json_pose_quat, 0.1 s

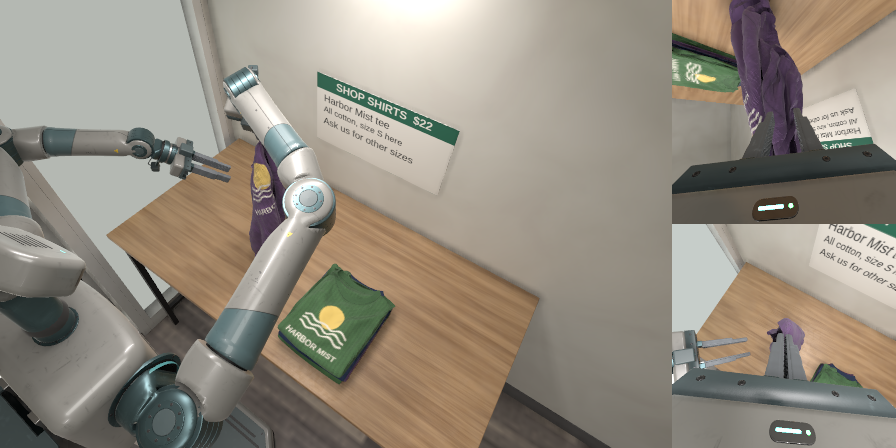R 725 170 581, 38 26 -89, 39 -92 -10, 3. L 655 282 419, 58 -59 -56, 72 70 1, 36. Base. Camera 80 -509 1319, 53 33 -78, 57 -82 4
{"right": {"position": [0.725, 0.170, 0.581], "rotation": [0.092, -0.954, -0.182, -0.218], "gripper": 0.003}, "left": {"position": [0.655, 0.282, 0.419], "rotation": [0.434, 0.347, 0.812, -0.179], "gripper": 0.036}, "base": [0.000, 0.000, 0.000]}

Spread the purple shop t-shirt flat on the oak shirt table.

{"right": {"rotation": [0.092, -0.954, -0.183, -0.218], "gripper": 0.000}, "left": {"position": [0.641, 0.269, 0.408], "rotation": [0.451, 0.298, 0.826, -0.158]}}
